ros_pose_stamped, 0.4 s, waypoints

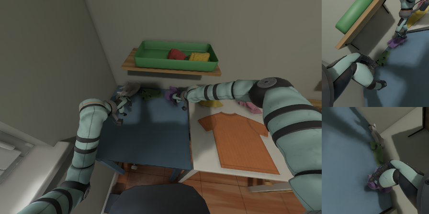R 647 -134 797, 18 -7 -98, 70 71 8, 0, tips 11 46 100, 17 38 102, 3 46 105. L 511 149 913, 24 -9 -97, -90 34 -26, 43, tips 13 -12 104, 18 -67 105, 4 -67 105. Base. Head -3 41. Camera 154 -3 1345, 65 -4 -76, -5 -100 1
right_pose: {position: {x: 0.6474, y: -0.1343, z: 0.7965}, orientation: {x: 0.378, y: 0.920, z: 0.003, w: 0.098}}
right_gripper: {position: 0.0000}
right_thumb: {thumb_x: 0.0111, thumb_y: 0.0459, thumb_z: 0.0997}
right_index: {index_x: 0.0174, index_y: 0.0376, index_z: 0.1024}
right_middle: {middle_x: 0.0032, middle_y: 0.0463, middle_z: 0.1048}
left_pose: {position: {x: 0.5107, y: 0.1488, z: 0.9126}, orientation: {x: -0.565, y: 0.815, z: -0.108, w: 0.074}}
left_gripper: {position: 0.0431}
left_thumb: {thumb_x: 0.0129, thumb_y: -0.0116, thumb_z: 0.1044}
left_index: {index_x: 0.0176, index_y: -0.0672, index_z: 0.1054}
left_middle: {middle_x: 0.0035, middle_y: -0.0674, middle_z: 0.1053}
base: {forward: 0.0000, left: 0.0000, turn_left: 0.000}
head: {pan: -0.049, tilt: 0.719}

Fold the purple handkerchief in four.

right_pose: {position: {x: 0.6241, y: -0.1289, z: 0.8222}, orientation: {x: 0.440, y: 0.893, z: 0.019, w: 0.090}}
right_thumb: {thumb_x: 0.0168, thumb_y: 0.0619, thumb_z: 0.0896}
right_index: {index_x: 0.0161, index_y: 0.0256, index_z: 0.0953}
right_middle: {middle_x: 0.0043, middle_y: 0.0363, middle_z: 0.0997}
left_pose: {position: {x: 0.5106, y: 0.1476, z: 0.9129}, orientation: {x: -0.565, y: 0.815, z: -0.107, w: 0.074}}
left_thumb: {thumb_x: 0.0130, thumb_y: -0.0120, thumb_z: 0.1044}
left_index: {index_x: 0.0176, index_y: -0.0679, index_z: 0.1054}
left_middle: {middle_x: 0.0036, middle_y: -0.0668, middle_z: 0.1053}
base: {forward: 0.0001, left: 0.0000, turn_left: 0.001}
